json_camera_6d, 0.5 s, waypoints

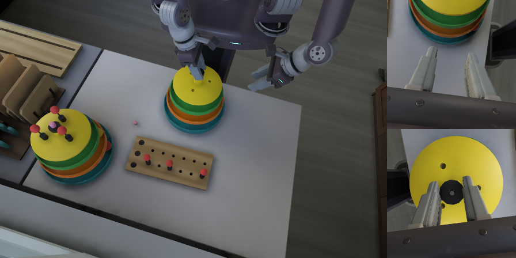R 21 -191 820, 31 48 82, -24 87 -42, 33. L 201 -156 804, -57 20 80, 30 -85 43, 40. Base. Camera 887, 8 -43 -90
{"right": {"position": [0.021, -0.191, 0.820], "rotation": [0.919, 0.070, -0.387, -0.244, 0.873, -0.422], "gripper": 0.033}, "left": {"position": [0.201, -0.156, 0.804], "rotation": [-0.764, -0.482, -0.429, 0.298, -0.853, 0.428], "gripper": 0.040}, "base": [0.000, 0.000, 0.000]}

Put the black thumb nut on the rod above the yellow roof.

{"right": {"position": [0.021, -0.188, 0.825], "rotation": [0.918, 0.068, -0.390, -0.245, 0.871, -0.425], "gripper": 0.021}, "left": {"position": [0.200, -0.155, 0.804], "rotation": [-0.765, -0.481, -0.429, 0.296, -0.854, 0.428], "gripper": 0.040}, "base": [0.001, -0.001, 0.000]}
